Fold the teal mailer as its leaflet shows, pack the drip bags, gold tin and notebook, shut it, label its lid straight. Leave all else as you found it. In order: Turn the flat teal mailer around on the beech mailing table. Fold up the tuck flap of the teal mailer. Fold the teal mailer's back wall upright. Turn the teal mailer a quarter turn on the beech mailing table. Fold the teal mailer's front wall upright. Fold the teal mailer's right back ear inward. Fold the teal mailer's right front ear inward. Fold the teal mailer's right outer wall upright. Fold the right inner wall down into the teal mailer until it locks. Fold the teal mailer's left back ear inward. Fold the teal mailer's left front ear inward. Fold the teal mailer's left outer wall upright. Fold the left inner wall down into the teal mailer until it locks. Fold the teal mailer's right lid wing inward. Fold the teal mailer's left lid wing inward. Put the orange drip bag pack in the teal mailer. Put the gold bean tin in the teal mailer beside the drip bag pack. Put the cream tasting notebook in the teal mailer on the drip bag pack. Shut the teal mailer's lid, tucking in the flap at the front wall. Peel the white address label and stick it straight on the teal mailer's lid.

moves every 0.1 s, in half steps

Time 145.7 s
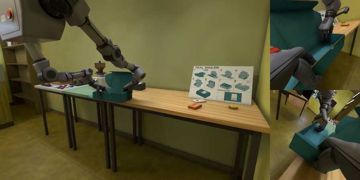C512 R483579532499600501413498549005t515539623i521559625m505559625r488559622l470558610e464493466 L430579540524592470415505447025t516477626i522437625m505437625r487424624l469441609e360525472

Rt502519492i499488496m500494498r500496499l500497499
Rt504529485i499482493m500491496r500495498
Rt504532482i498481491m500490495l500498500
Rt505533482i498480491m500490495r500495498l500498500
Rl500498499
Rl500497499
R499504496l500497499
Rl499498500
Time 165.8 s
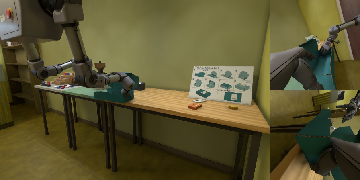C512 R487579531546568557421502562014t514533623i522561625m505562625r488562622l469562609e437525429 L407551556535590475407536500096t515511624i526397625m505395626r484395622l461401605e331521499

R497458495497494503500t501493501i501506501m500506501r500505500l499505500 L497506485530520503500m500499500l499497499
R496444491494492507500t500498501i500503501m500503501r500502500l500502500 L497506485528518503500t500498501i500501501m500501500r500502500l500501500
R493438486491488510500t500496500i501506500m500505500r500505500l499505500 L497506487522516501500t500501500i500499500m500499500r500499500l500499499
R495434485487488511500t500501500i500501500m500501500r500501500l500501500 L500504492516512502500
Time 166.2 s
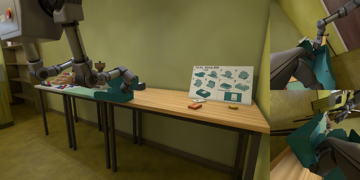C512 R485568529539573556418500557024t515527624i522566626m505567625r488566622l468567609e438525428 L406552554531595490407532520096t515510624i526396625m505395626r484395622l461402605e333522496

R498444481484490517500t500497500i500504500m500504500r500504500l499504500 L499502498508506502500
R502456476479492520500t500499500i500501500m500502500r500501500l500501500
R503468472474494523500t500495500i500505500m500505500r500505500l499505500 L500502500
R505476472474496525500t500499500i500501500m500501500r500501500l500501500 L500500500500500500500
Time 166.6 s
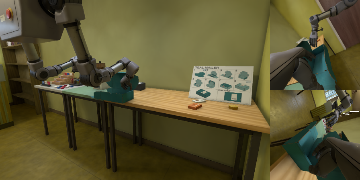C512 R484559524526584547414497552030t515525624i523570625m505571625r487569622l467570609e444524430 L406552554530595492408531523096t514513623i526395624m505394626r484393622l461401605e333523495

R505478472474496525500t500496500i500504500m500503500r500504500l499503500 L500500500
R505482472474496523500t500499500i500501500m500501500r500501500l500501500
R503486480479498520500t500495500i500505500m500505500r500504500l499504500
R503490486485498513500t500495500r500505500l499505500
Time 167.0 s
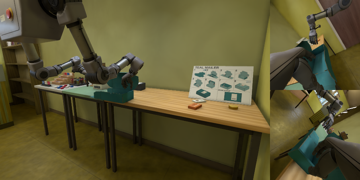C512 R485555518511594532414493551036t515522624i523573625m505574625r487572622l466573609e452521432 L406552554530595492408531523096t514513623i526395624m505394626r484393622l461401605e333523495

R500494492490498508500m500503500
Rr500502500
hold
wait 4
R499500504
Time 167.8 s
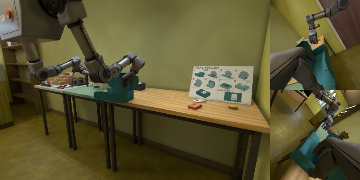C512 R485555517507596528414492550043t515518624i523576625m505576625r487576622l466577609e454521433 L406552554530595492408531523096t514513623i526395624m505394626r484393622l461401605e333523495

hold
hold
hold
Lt502499500i500499500m500499500
Lt524484503i501491496m500494499r500499499
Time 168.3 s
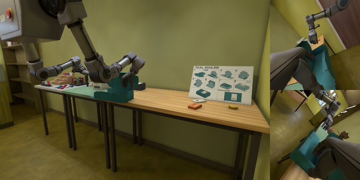C512 R484554517507596528414492550043t515518624i523576625m505576625r487576622l466577609e454520434 L406552554530595492408531523096t516512623i526395624m505394626r484393622l461401605e333523495

Lt552455494i502480490m500482496r499490496l499494497
Lt559426475i504465475m500465486r498480490l498490494
Lt532410456i504468474m500466484r497471483l496484488
Lt493422456i502480482m500475485r498476484l495479481
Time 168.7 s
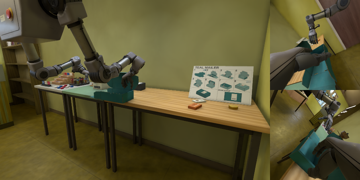C512 R484554517507596528414492550043t515518624i523576625m505576625r487576622l466577609e454520434 L406552554530595492408531523055t580430593i530362604m505358612r481369609l458390598e333523495

Lt477452472i501492491m500488490r498485489l497486486
Lt487484492m500493493r499494494l499495495
Lt493499503i500504504m500510508r500500501l500500499
Lt494509512i498515512m500563521r503531517l503514511
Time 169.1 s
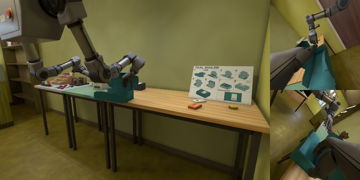C512 R484555517507596528414492550043t515518624i523576625m505576625r487576622l466577609e454520434 L406552554530595492408531523027t560401579i530363604m505355610r480360603l456381589e333523495

Lt485514516i498519514m500604493r508584509l511551516
Lt477519514i498519512m500594451r508600468l517580490
Lt479514509i499512506r505569441l513568460
Lt487508503r501524448l507536454
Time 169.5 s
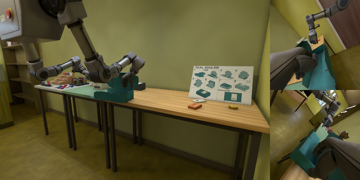C512 R484555517507596528414492550043t515518624i523576625m505576625r487576622l466577609e454520434 L406552554530595492408531523000t537419594i527389622m505460572r489463572l473463573e333523495

Lt494505501i500501500
Li500499499m500500494r500499494l500500493
Lt498502500m500499495r500500497l500499495 B499501498
B496505487
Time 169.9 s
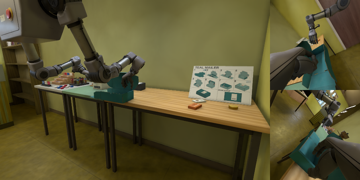C512 R485554517507596528414492551043t515518624i523576625m505576625r487576622l466577609e453520434 L406552553530595492408531524000t533422595i526392624m505460565r489462559l473464556e333523495

Li500497498 B492509473
B490512467
R500502498 B492509475
hold
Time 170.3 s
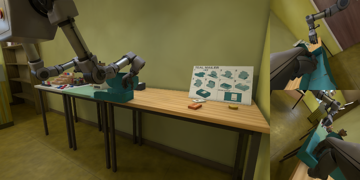C512 R486555507509596527418492557043t515518624i523576625m505576625r487576622l466577609e449520427 L410552550529595490410531531000t532422595i526393624m505460564r489463558l473464555e333523498

hold
hold
L500500500
hold
hold
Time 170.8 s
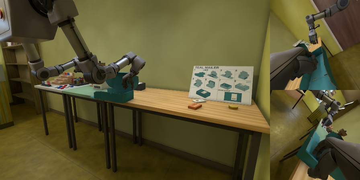C512 R486555508509596527418492557043t515518624i523576625m505576625r487576622l466577609e449520427 L411552550529595490410531531000t532422595i526393624m505460564r489463558l473464555e334523498

R494500507499500504500t500499500i500501500m500501500r500501500l500501500 L500500500500498498500
R488502516499500506500t500498500 L500502500500494498500
R479504528500500510500t500496500i500503500m500503500r500503500l499503500 L500504502499490498500
R473504537498502516500t500498500i500501500m500501500r500501500l500501500 L502506500499488496500
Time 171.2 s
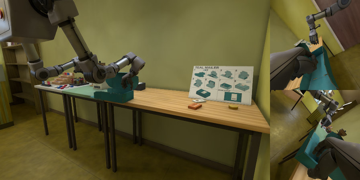C512 R484555511505596527419489557046t515516624i523577625m505578625r486577622l465578609e448520430 L411553550531595491409532527000t532422595i526393624m505460564r489463558l473464555e332523497

R469506544498502518500t500496500i500504500m500504500r500504500l499504500 L503506503502484492500
R469506546497502520500t500499500i500501500m500501500r500502500l500501500 L504508501500480492500
R467506546499500520500t500496500i500505500m500504500r500505500l499504500 L502510500500478492500
R467506546500500518500t500499500i500501500m500501500r500501500l500501500 L504508501500478490500
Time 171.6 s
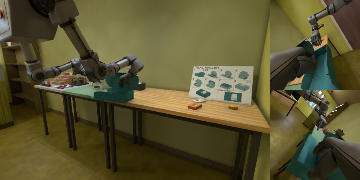C512 R476556520491596525422478558052t515513624i523580625m505580625r486581622l465581609e448516438 L412554551537593495408537515000t532422595i526393624m505460564r489463558l473464555e329525492

R465508545498502518500t500496500i500504500m500504500r500504500l499503500 L504510501500478490500
R467510544494502515500t500499500i500501500m500501500r500501500l500501500 L501510502500478490500
R473520537492502506500t501496500i500504500m500504500r500504500l499504500 L504510501500476490500
R479532526489502495500t501495500i500505500m500505500r500505500l499504500 L504508501500476492500
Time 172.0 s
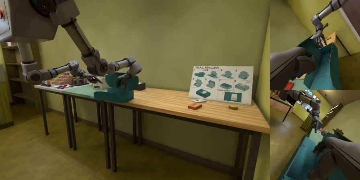C512 R469559529482596521425473560058t515511624i524583625m505583625r486584622l464584609e448511446 L413556552544590502410544499000t532422595i526393624m505460564r489463558l473464555e326526485

R486544517483502486500 L504510499500478492500
R491552512479502476500 L503510503500478490500
R492560506479502476500 L505510505500478490500
R493564503484500480500l500501500 L505510503500480492500
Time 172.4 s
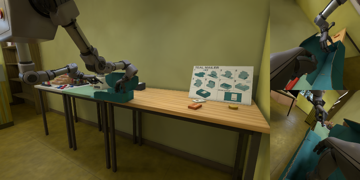C512 R467570531495600508423491564066t515506624i524588626m505588625r486588622l463588609e443508453 L414558552549587509414549485000t532422595i526393624m505460564r489463558l473464555e326527479

R498560501491500486500 L511508507502482492500
R500554502496500493500 L514508511502482492500
R500536500 L515508516502486492500
R500522498499500498500 L518508521501488494500
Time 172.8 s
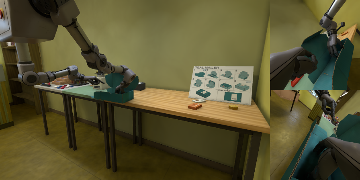C512 R467581531501600503423499564067t515506624i524588626m505588625r486588622l463589609e444504456 L417560555552584516420554475000t532422595i526393624m505460564r489463558l473464555e329528475

R499512498 L519506523501490494500
R497516495t499500500 L521506524501492494500
R496520493499500498500i500501500 L518506521503494497500
R496524493m500501500 L513504515502494499500
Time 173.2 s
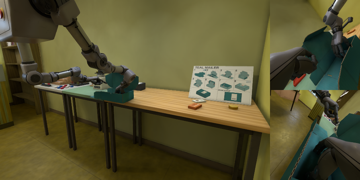C512 R467581532502600503423500564067t516505624i524587625m505588625r486588622l463589609e444504457 L421561560554582520424558471000t532422595i526393624m505460564r489463558l473464555e333528477

R496526491 L508502510500496498500
L504502507500496498500
Rt498500501
Ri500502501m500502501 L498502500
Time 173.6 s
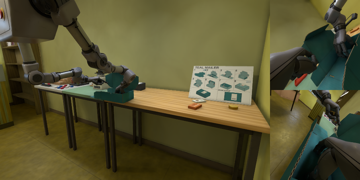C512 R467581532502600503423500563067t516505624i524587625m505587625r486588622l463589609e445503457 L423561562554581522425559469000t532422595i526393624m505460564r489463558l473464555e335528477

hold
Rt497501500
hold
R495528488499502498500m500503500
Ri500503500
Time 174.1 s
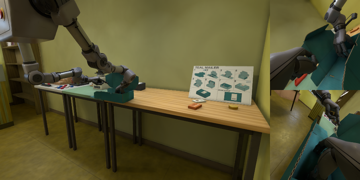C512 R467581532502600503423500564067t516506625i524587626m505588625r486588622l463589609e444504457 L423561562554581522425559469000t532422595i526393624m505460564r489463558l473464555e335528477

Rt497500500 L497500497
hold
L497500497
Rt497500500
hold
Rm500501501 L497500503
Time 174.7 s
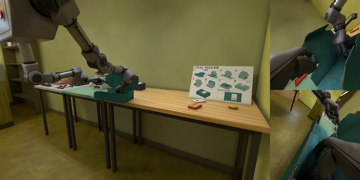C512 R467581532502600503423500564068t515506625i524588625m505589625r486588622l463589609e444504457 L422561562554581522425559469000t532422595i526393624m505460564r489463558l473464555e335528477

Rm500500501 L495500511
Ri500503501 L495498521500502500500
L494498534
L498496545
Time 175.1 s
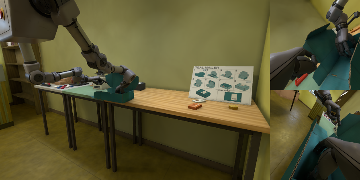C512 R467581532502600503423499564068t515505625i524587626m505589626r486588622l463589609e444504457 L422561566555581522425559470000t532422595i526393624m505460564r489463558l473464555e334527482

Ri500504500 L501498548i500497498
Rt497500500 L505500547i500496498
L510504544i500496497
Ri500505500 L510506535i501495496
